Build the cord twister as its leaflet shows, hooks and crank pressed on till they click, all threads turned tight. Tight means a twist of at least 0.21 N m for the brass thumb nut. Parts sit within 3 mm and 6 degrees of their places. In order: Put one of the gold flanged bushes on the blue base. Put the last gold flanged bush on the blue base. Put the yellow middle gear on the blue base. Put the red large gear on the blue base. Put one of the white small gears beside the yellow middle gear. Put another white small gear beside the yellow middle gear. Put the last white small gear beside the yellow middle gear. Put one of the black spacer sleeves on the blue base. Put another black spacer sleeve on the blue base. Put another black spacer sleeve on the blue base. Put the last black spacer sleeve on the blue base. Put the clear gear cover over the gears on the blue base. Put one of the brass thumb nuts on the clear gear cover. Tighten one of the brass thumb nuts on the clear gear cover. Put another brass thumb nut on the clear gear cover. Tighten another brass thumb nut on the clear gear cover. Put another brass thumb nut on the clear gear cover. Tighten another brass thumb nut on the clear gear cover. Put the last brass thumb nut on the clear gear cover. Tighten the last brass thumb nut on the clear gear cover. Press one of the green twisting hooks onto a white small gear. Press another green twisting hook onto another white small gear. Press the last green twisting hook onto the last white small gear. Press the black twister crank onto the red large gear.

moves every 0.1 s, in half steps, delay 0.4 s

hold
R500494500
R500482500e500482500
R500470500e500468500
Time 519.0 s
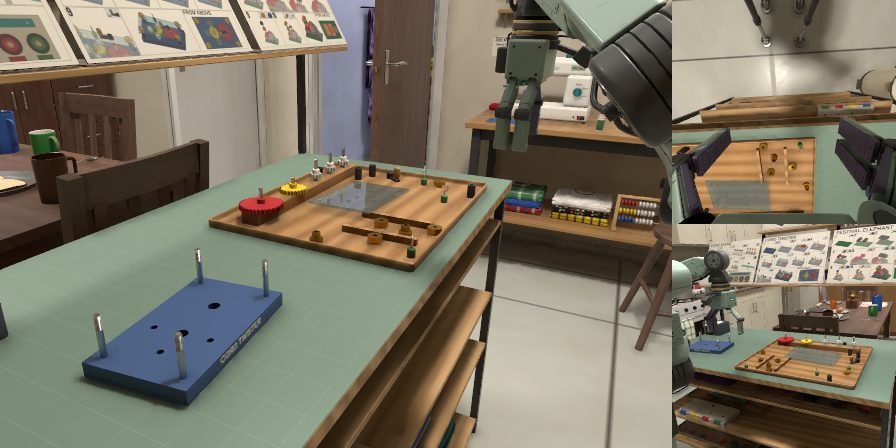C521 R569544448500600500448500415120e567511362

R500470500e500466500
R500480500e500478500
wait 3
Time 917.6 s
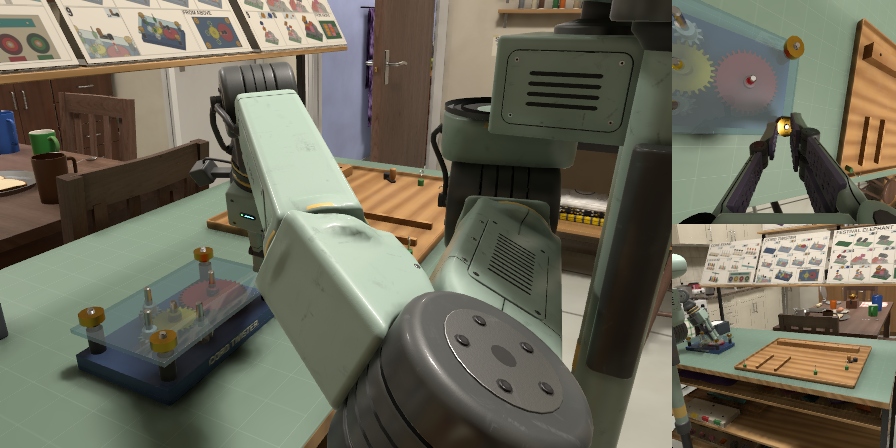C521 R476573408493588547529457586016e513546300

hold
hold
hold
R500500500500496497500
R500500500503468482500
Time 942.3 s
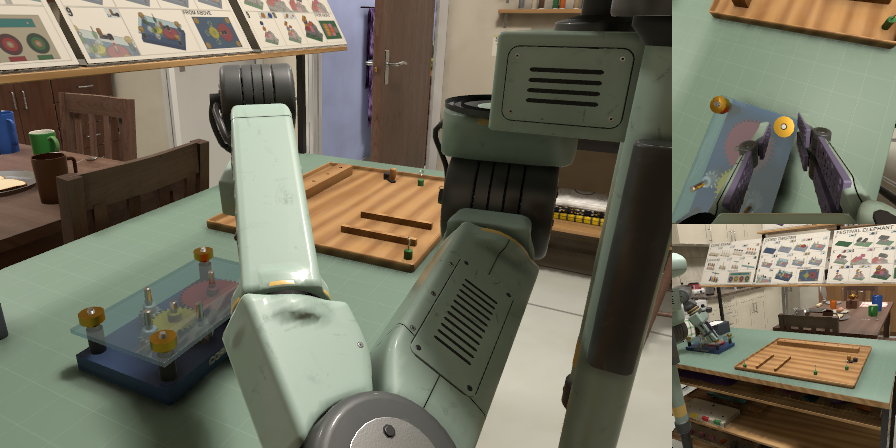C521 R476574409493588546600506503033e504563305

R501500498508406450500
R500500500508406450500
R500500500508408450500
R500500500507408452500
R501500498508406450500
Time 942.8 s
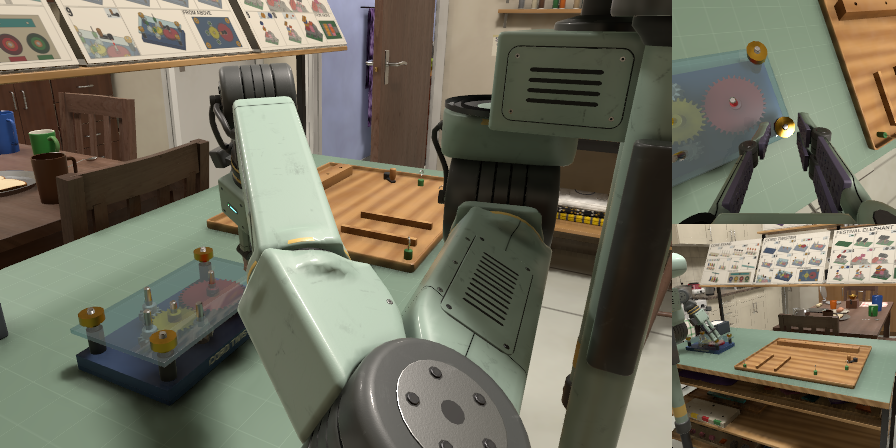C521 R476574409493588546555465576033e510551301

R501500498508404450500
R500500500508404450500
R502500501507408452500
R500500500507416458500
R500500500505446474500
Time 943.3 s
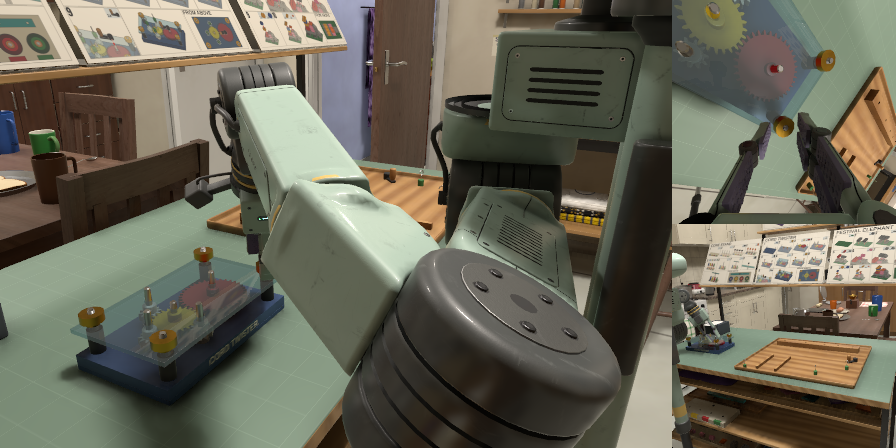C521 R476574409493588546461455580033e516536299

hold
hold
R500498500500500500506
R498488503496500499500
R495480509490500497500
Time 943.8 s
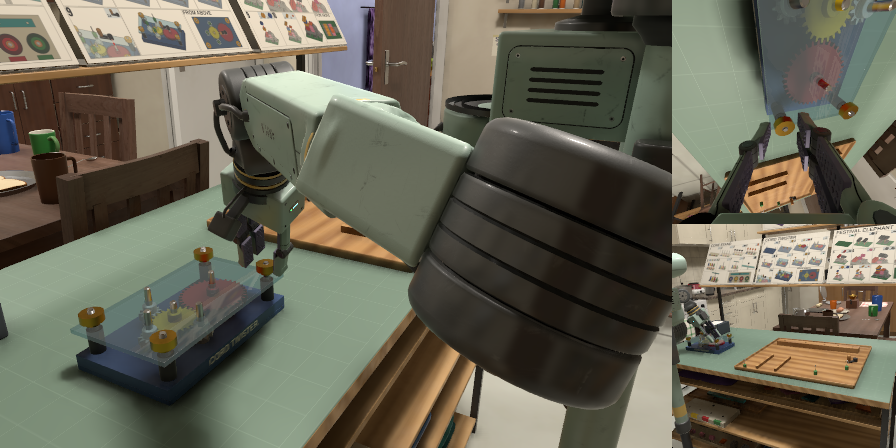C521 R476574409493588546414471541033e521524300

R495484509476500495500e450438535
R498494506466498494500e433438547
R501498506462496494500e419454553
R501500506462496494500e412472556
R499500504462496494500e414476560
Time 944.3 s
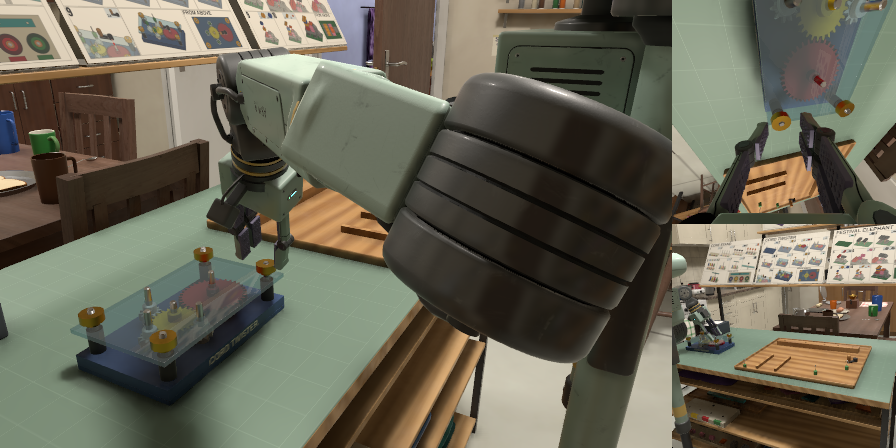C521 R475571410494592538413477543039e516517304

R500502503466498494500e428480558
R500500503477498497500e449492544
R500500503488498499500
Re485506509
hold
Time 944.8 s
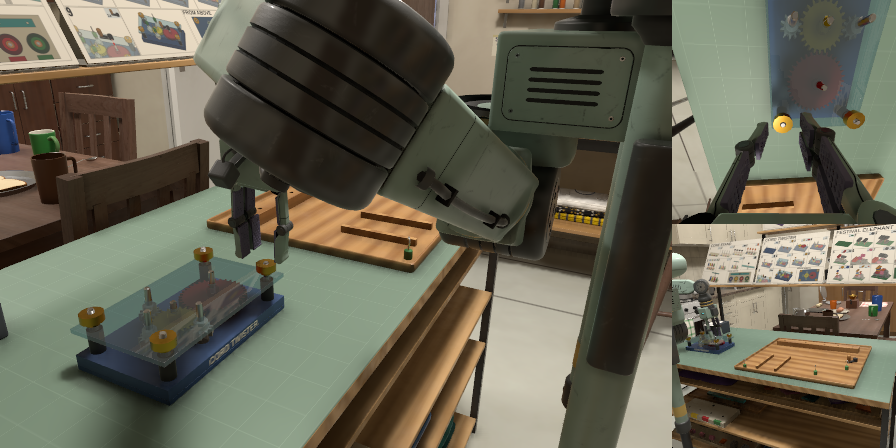C521 R475571411499600506411497545039e494508319

hold
hold
hold
R500510500500508500494e490516500
R501518498500514500500e482532501
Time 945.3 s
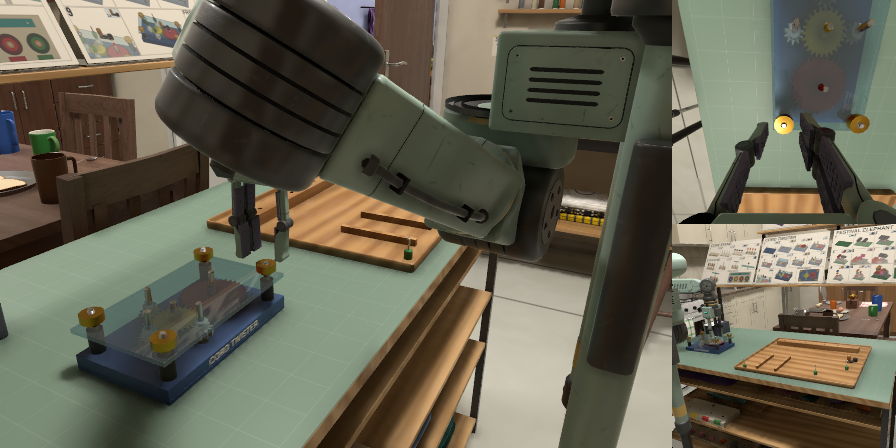C521 R475571412500600500410500544039e490509322

R500522500500518500500e478540499
R500522500500516500500e480536500
R500516500498512499500e484526501
R500510500500508500500
hold
hold
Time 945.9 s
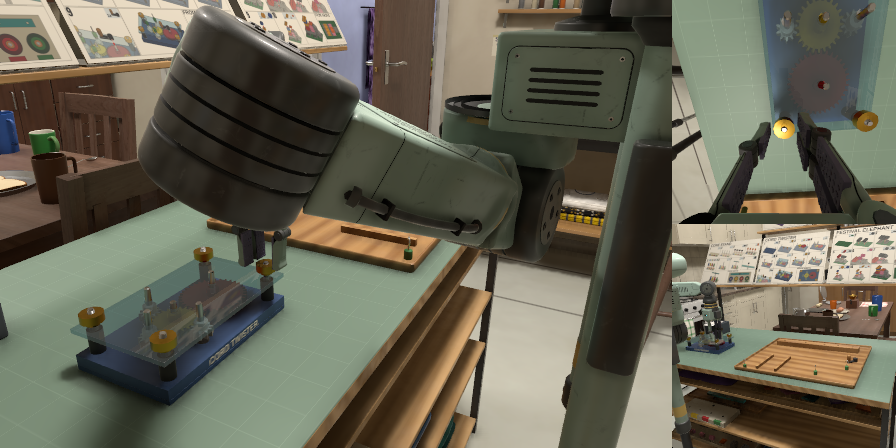C521 R476575411500600500416500554033e486516322

hold
hold
hold
R500500500500500500489
hold
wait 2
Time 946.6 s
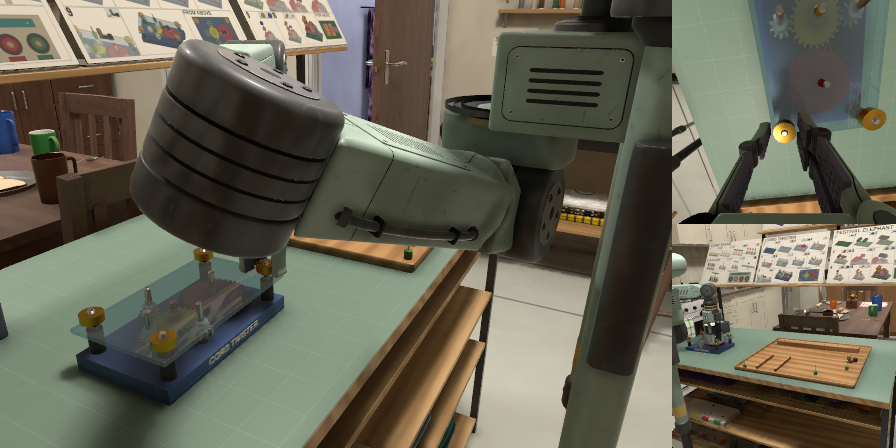C521 R476576411500600500418500557033e486518321

hold
hold
R500500500500524500500
R500500500500570500500
R500502500500602500500
R500502500500610500500e475556503
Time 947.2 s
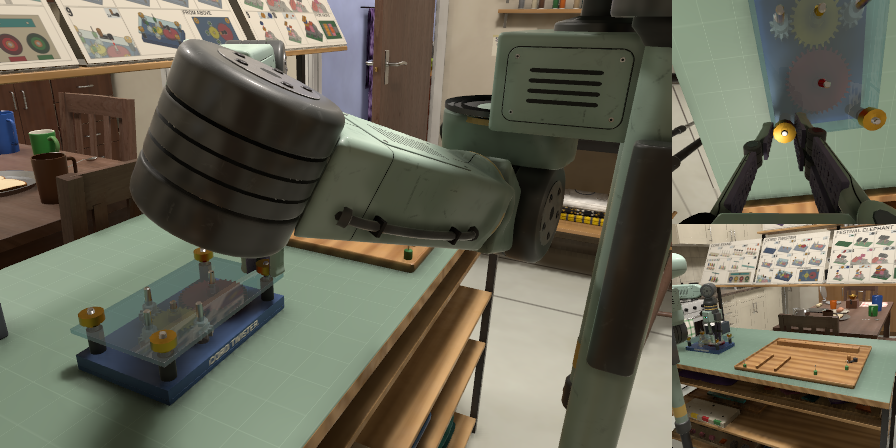C521 R476576411500600500418500557026e486518321

R500502500500612500500
R500502500500612500500e489524504
R500502500500614500500e499502502
R500502500500612500500e503494500
R500502500500614500500e500502500
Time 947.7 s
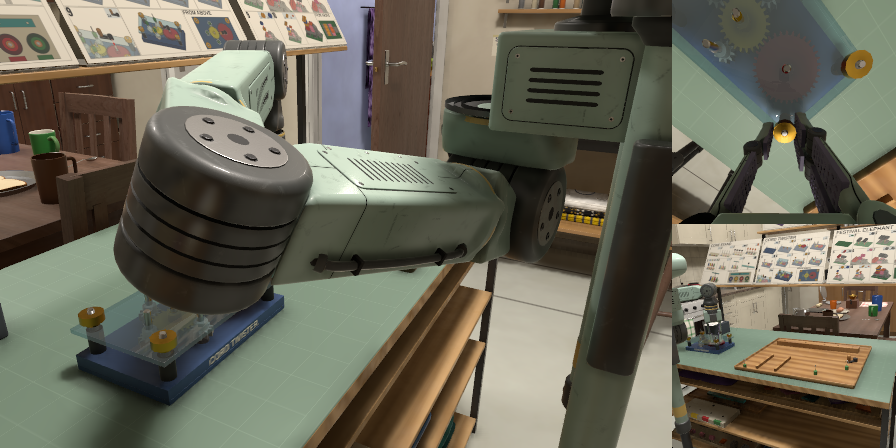C521 R475576411500600500488500599026e480529322

R500502500500612500500e499504502
R500502500500614500500e503494500
R500502500500614500500e499502502
R500502500500614500500e499502502
R500502500498612499500e494510501
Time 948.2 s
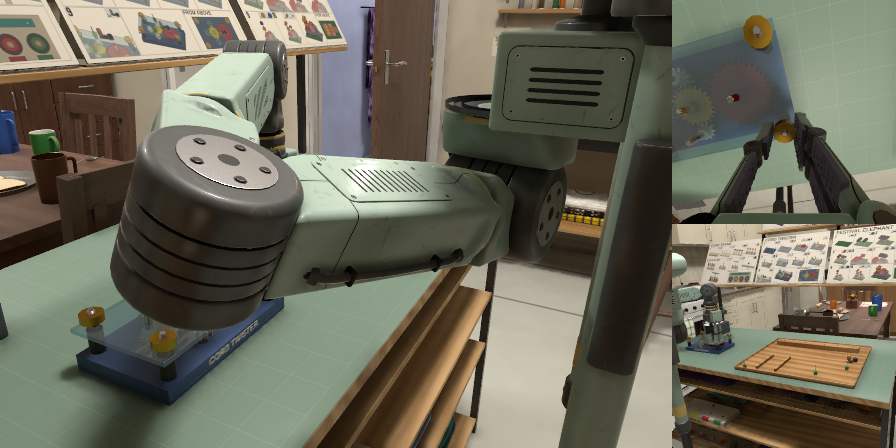C521 R475576412500600500579500561026e480530323

R500502500498612499500e499498502
R500502500500612500500e500500500
R501502498500612500500e504492498
R501502498500612500500e499504502
R501502498500612500500e502500501
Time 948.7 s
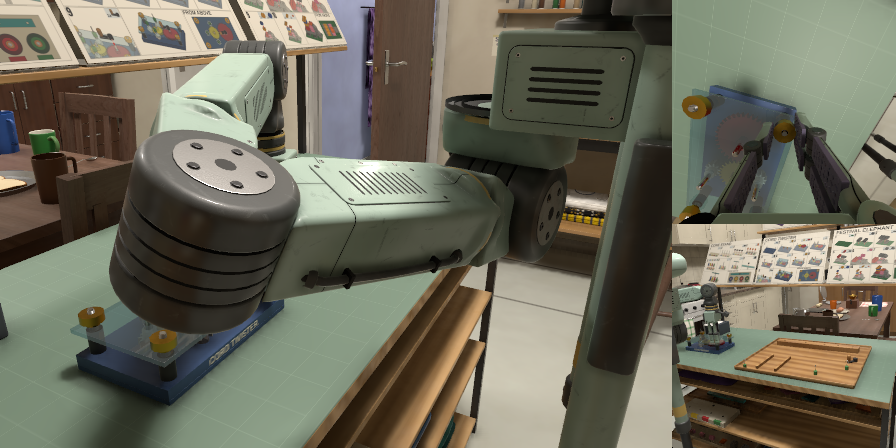C521 R475577412500600500592500461026e480530323

R501502498500612500500e498508503
R501502498500614500500e502498501
R500502500500614500500e502494501
R500502500500612500500e501498498
R500502500500614500500e499502502
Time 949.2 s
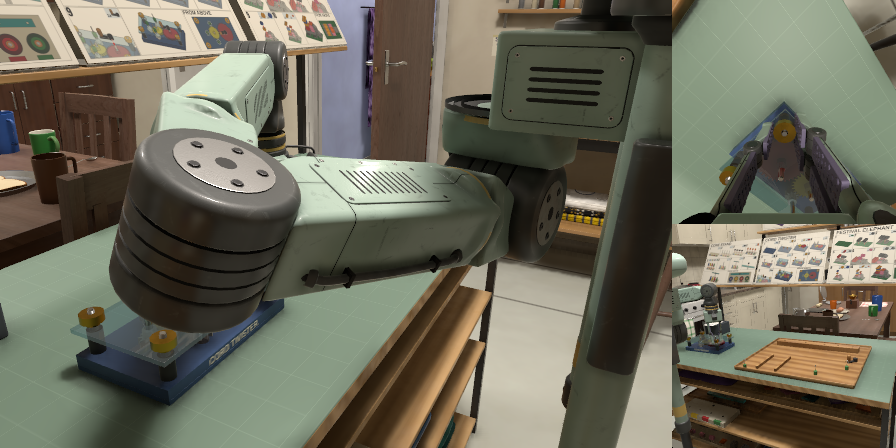C521 R476577412500600500515500401026e480531323

R500502500500614500500e499502502
R500502500500612500500
R500502500500586500510
R500502500500544500508
hold
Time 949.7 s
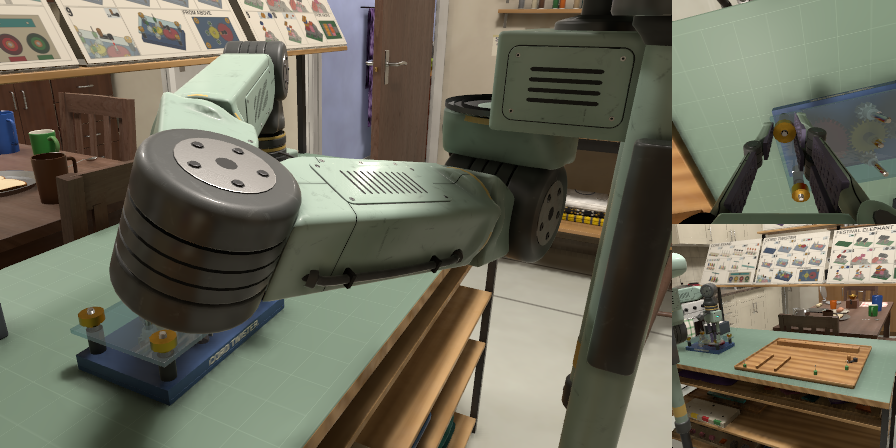C521 R476577412500600500421500438026e480530323

hold
R500500500500476500500
R500500500500432500500e515462494
R500500500500400500500
R500498500500390500500
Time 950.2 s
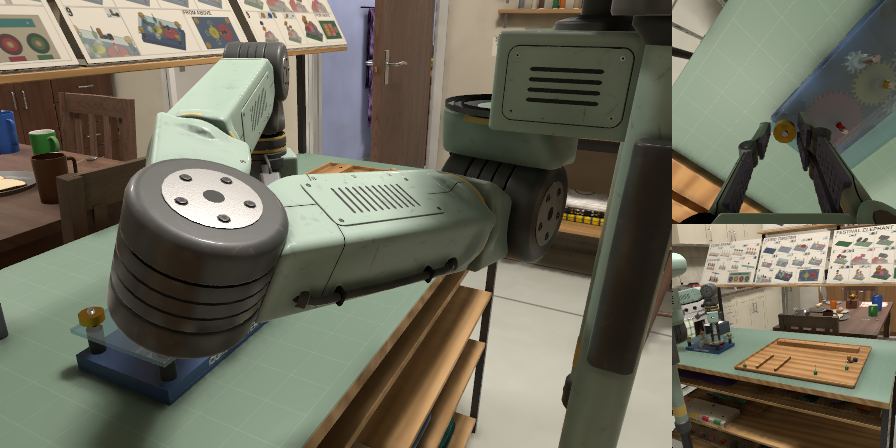C521 R476577412500600500404500473034e478535323

R500500500500390500500
R498500499500388500500e527442498
R500500500500388500500
R499498502500388500500e513472500
R499500502502388501500e503498500
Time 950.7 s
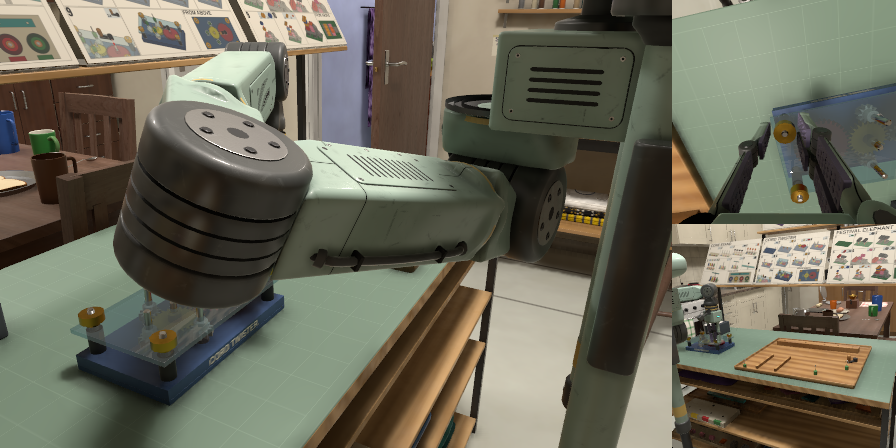C521 R476577412500600500455500411034e482523322

R498500499502388501500e501504498
R498500499500388500500e504496498
R500500500500388500500e504492501
R500500500500388500500e500502500
R500498500500390500500e501498498
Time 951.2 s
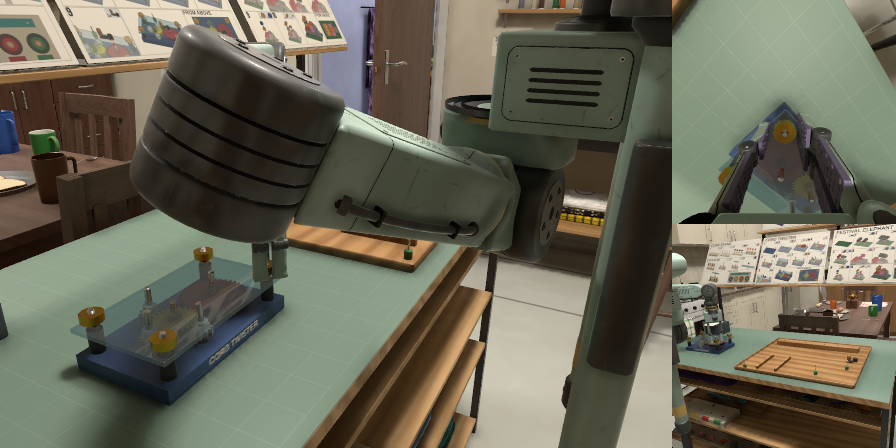C521 R475577412500600500554500416034e486516322

R500500500500388500500e498502499
R500500500500390500500e498502499
R500500500500390500500e501500498
R501500498500390500500e500504500
R501500498500390500500e503498500
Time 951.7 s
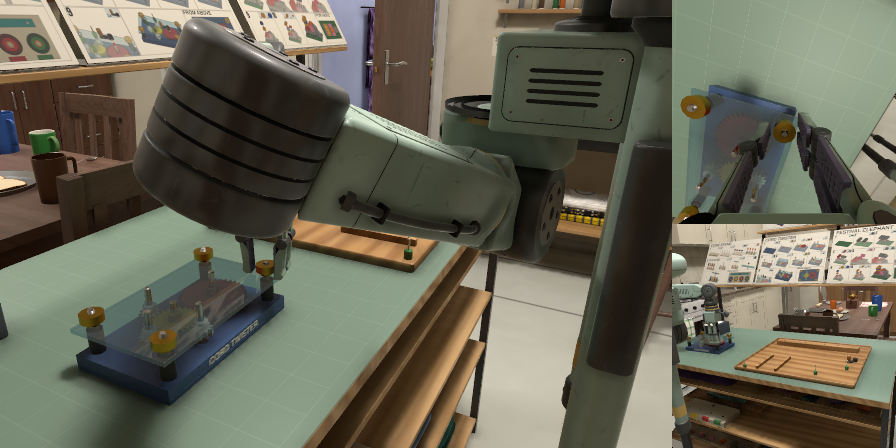C521 R475577412500600500600500503034e486515322

R500500500500388500500e498502499
R500500500500390500500e499502502
R500500500500388500500e500500500
R501500498500388500500e500504500
R500500500500390500500e502498501
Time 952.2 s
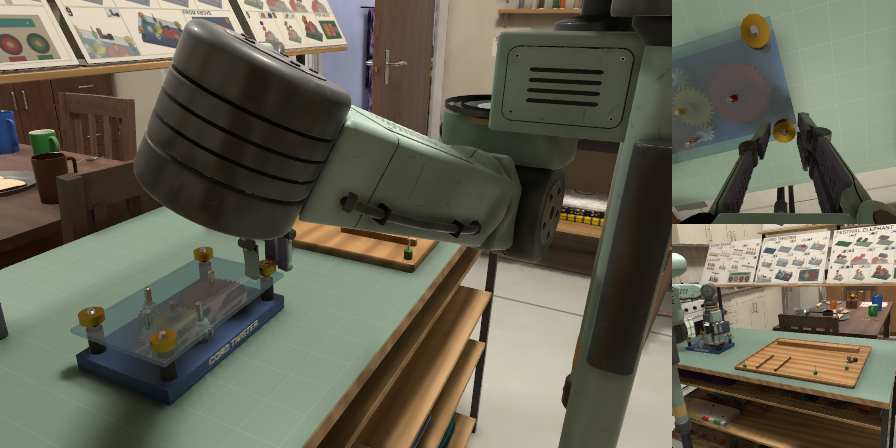C521 R475577412500600500550500587034e486516322

R500500500500388500500e499502502
R500500500500388500500e503490502
R502500501500388500500e502494501
R502500501500388500500e509482502
R500500500500416500500
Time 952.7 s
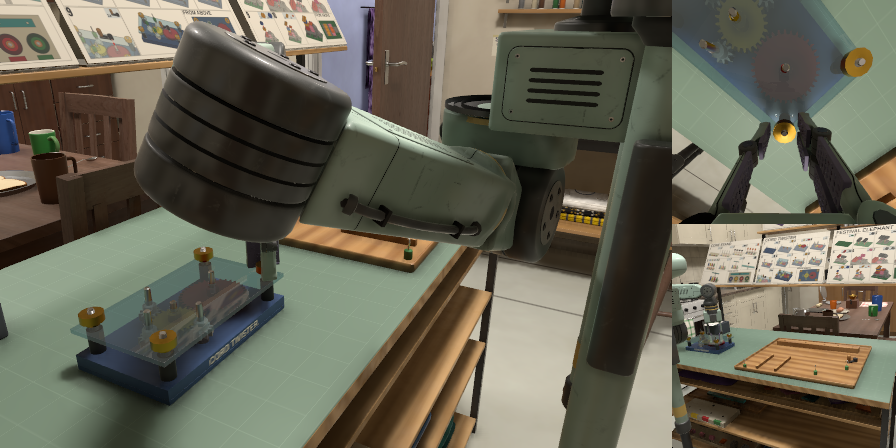C521 R475577412500600500451500587034e486516322

R500500500500456500500
R500500500
hold
hold
R500500500500500500488
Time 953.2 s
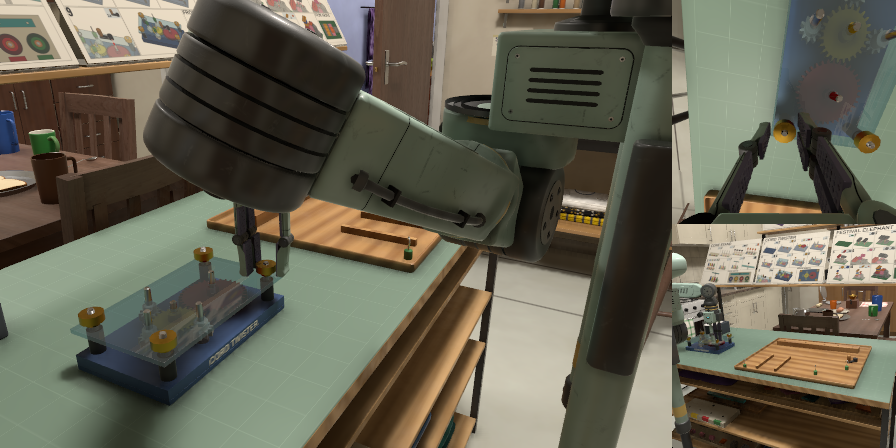C521 R476577412500600500403500525034e489511322

hold
hold
hold
hold
hold
R500500500500524500500
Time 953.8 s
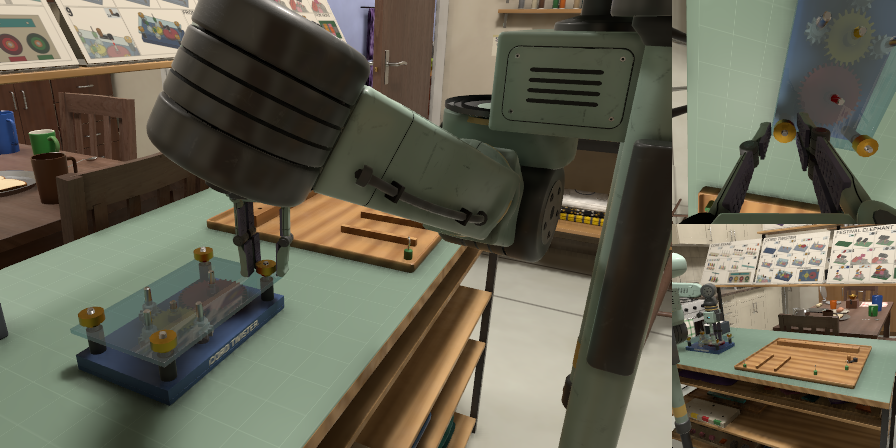C521 R476577412500600500403500525026e489511322

R500500500500568500500
R500500500500598500500e472556496
R500500500500608500500
R500500500500612500500
R500500500500612500500
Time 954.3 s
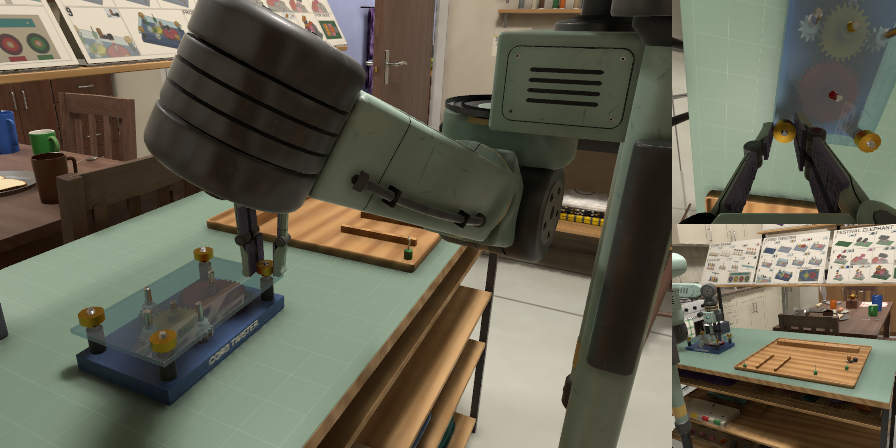C521 R476577412500600500412500547025e487514322

R500500500500612500500
R500500500500610500500e492522501
R500500500500612500500e494516501
R499500502500610500500e499500502
R499500502498612499500e494506501
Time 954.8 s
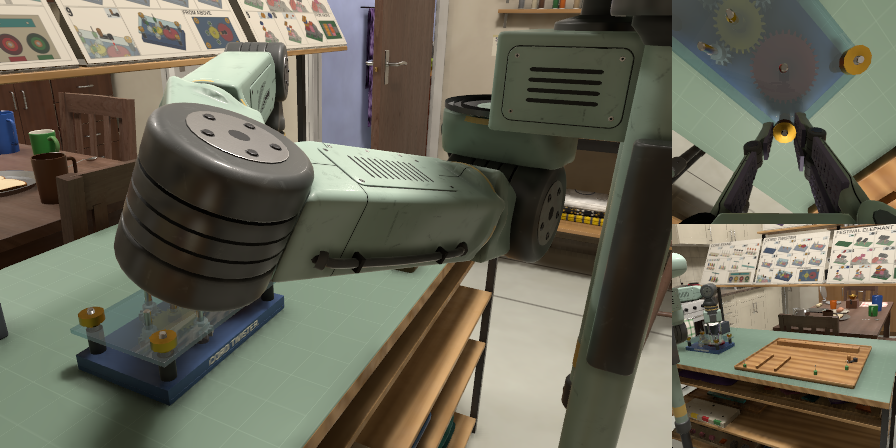C521 R476577412500600500492500600025e481529322

R499500502500610500500e499500502
R500500500500610500500e499504502
R500500500500610500500e501498498
R502500501500612500500e501496498
R502500501500610500500e502492501
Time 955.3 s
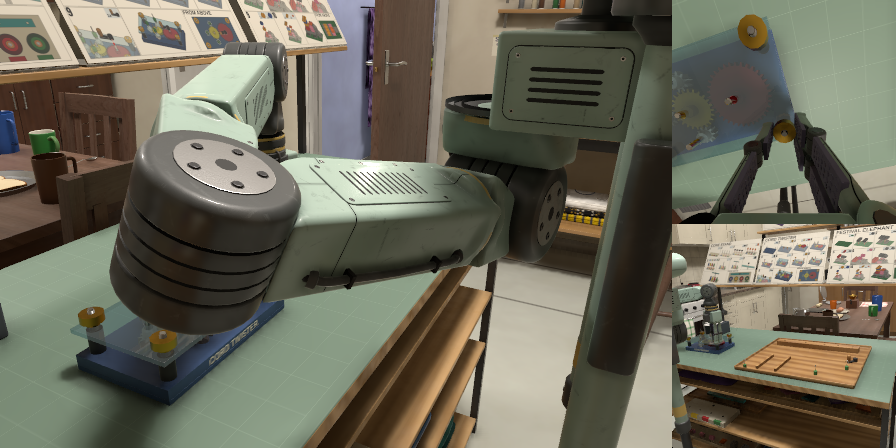C521 R475577412500600500582500558025e480530323

R502500501500612500500e500496503
R502500501500608500500e499502502
R502500501500610500500e498504503
R502500501500612500500e499502502
R502500501500612500500e499502502
